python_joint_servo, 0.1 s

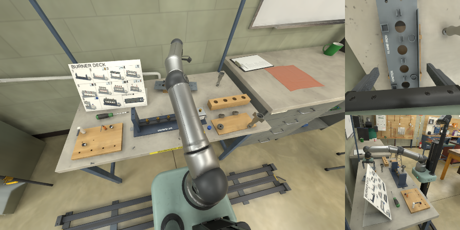R joints -10 63 -43 41 38 85 -92, 744 -46 101, 0 0 -100, -97 25 0, 110. Torso joints 431. Base. Camera 5 135 635, 59 -12 -80, -20 -98 0
arm.servo_j([-0.175, 1.107, -0.752, 0.715, 0.658, 1.481, -1.608])
arm.gripper.move(0.110)
torso.move(0.431)
base.move(0.000, 0.000, 0.000)

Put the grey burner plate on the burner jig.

arm.servo_j([-0.185, 1.122, -0.740, 0.761, 0.658, 1.427, -1.620])
